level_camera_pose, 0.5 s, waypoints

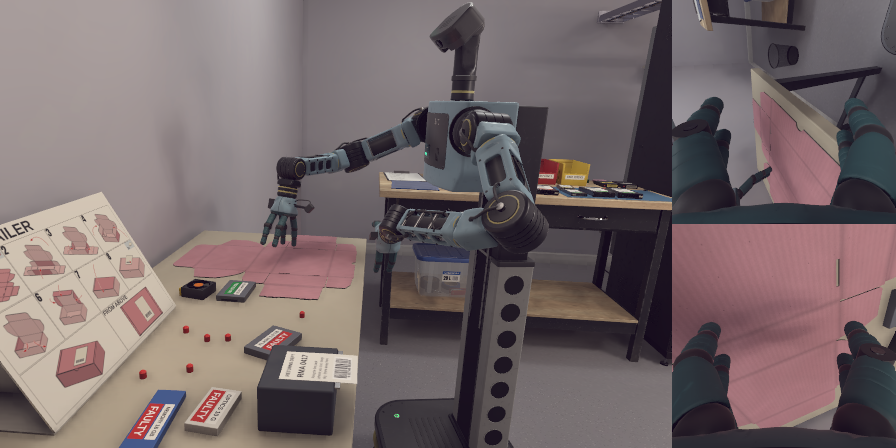R -158 401 1298, -14 96 -23, -32 -27 -91, 112, tips 19 -68 130, 19 66 131, -19 66 131, -19 -67 131. L 142 386 1230, -5 53 85, 3 85 -53, 112, tips 19 66 131, 19 -66 131, -19 -66 131, -19 66 131. Base. Camera 464, 1 25 97, 100 -3 0
R461600574486596477468473409112t500500500i500500500m500500500r500500500 L535596557495553585503585447112t500500500i500500500m500500500r500500500 B500500500

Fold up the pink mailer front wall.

R465593587501600501473502404112t500502500r500501501
